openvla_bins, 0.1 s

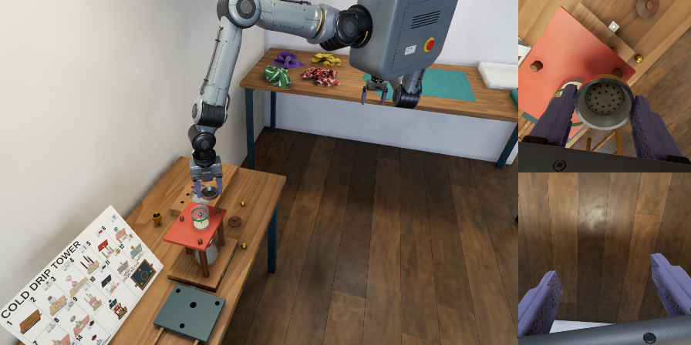R 619 -386 1848, 1 79 62, -100 -2 3, 94. L -163 61 1108, 1 78 63, 98 -14 15, 58. Base. Camera 1763, -1 -78 -62

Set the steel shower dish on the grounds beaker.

128 128 128 128 128 128 255 122 137 120 128 128 128 124 128 128 128
